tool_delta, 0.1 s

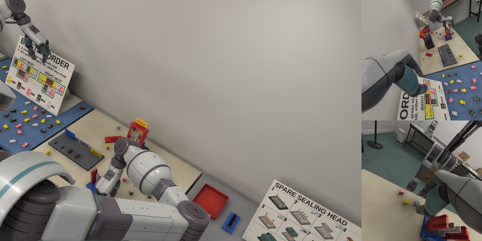R -112 1220 817, -3 100 -5, -60 -6 -80, 19, tips 22 31 153, 23 86 155, 8 54 92. L -543 946 1403, -1 100 0, -96 0 29, 16, tips 22 -32 153, 23 -84 154, 9 -54 93. Base. Camera 1274, 11 66 75, 99 -17 0

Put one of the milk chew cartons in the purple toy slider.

R500500502500501500501t500500500i500500500m500500500 L500500500500500500501t500501500i500500500m500500500 B500500500
